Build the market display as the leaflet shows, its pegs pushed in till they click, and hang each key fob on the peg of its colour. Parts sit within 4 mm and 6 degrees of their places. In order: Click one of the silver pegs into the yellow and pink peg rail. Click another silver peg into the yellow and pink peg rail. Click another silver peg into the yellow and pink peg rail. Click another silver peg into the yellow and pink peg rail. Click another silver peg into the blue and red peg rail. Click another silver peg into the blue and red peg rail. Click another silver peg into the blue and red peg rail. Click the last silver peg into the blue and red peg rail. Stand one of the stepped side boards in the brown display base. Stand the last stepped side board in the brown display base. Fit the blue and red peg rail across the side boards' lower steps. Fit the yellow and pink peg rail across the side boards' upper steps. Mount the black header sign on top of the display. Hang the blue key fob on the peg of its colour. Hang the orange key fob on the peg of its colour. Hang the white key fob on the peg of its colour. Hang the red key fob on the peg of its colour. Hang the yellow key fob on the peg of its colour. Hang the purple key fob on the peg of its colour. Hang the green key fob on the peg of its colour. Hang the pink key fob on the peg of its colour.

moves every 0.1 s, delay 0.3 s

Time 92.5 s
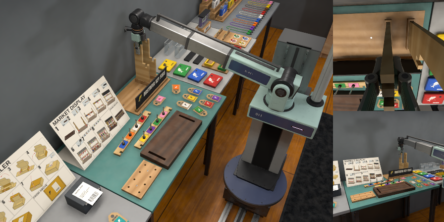C543 R460774675500600500548500588011e482722664

R507452488501501501500
R513446478501501502500
R522446465503501504500
R529451454503501505500
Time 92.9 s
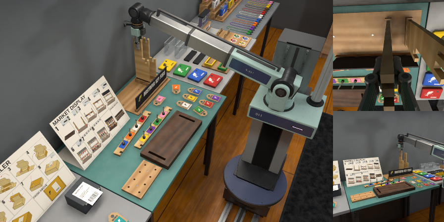C543 R460764675500600500548500588011e482713664

R536462446504502505500
R541473440503502504500
R544484439502502503500
R546493437501501502500
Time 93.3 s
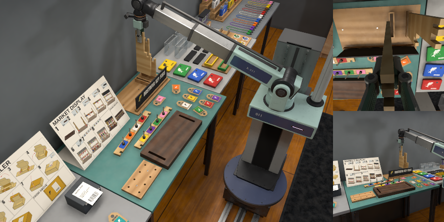C543 R465748666497600502549500587011e489699655

R547501438
R548507438500501501500
R549513439
R549517440
